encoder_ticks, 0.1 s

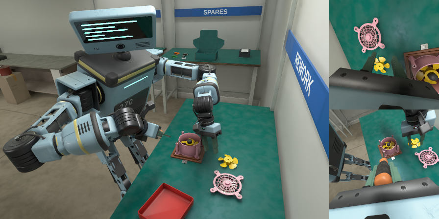R joints 103 68 -74 122 -55 64 -47, 393 -173 258, -6 74 -67, 100 9 0, 30. L joints 107 15 -92 87 -107 74 -30, 559 -5 124, 28 -14 -95, -93 23 -30, 43. Torso joints 448. Base. Camera 853 -707 751, -53 69 -49, 81 58 -6
3220,2824,1209,3432,1422,2774,1509,30,3270,2214,1005,3033,829,2896,1705,43,448,0,0,2048

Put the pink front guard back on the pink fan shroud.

3219,2824,1210,3431,1423,2773,1508,0,3244,2188,1031,2976,785,2876,1926,43,448,0,0,2048
